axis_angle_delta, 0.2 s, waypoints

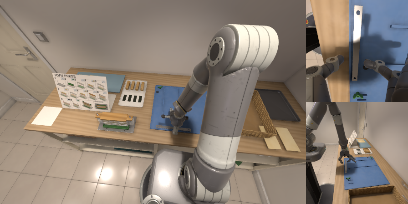R 393 78 65, 5 1 -100, 100 5 6, 51, tips 0 -47 173, 30 125 157, 0 27 160, -30 124 157. Base. Head 10 55. Camera 11 168 872, 57 10 -82, 17 -99 0

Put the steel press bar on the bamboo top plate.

rotation: -0.92 0.38 -0.12 0.6; gripper: 3.8; thumb: 0.0 1.2 -1.4; index: 0.0 -0.1 0.0; middle: 0.0 -0.4 0.0; ring: 0.0 0.0 0.0
base: 0.0 0.0 0.0
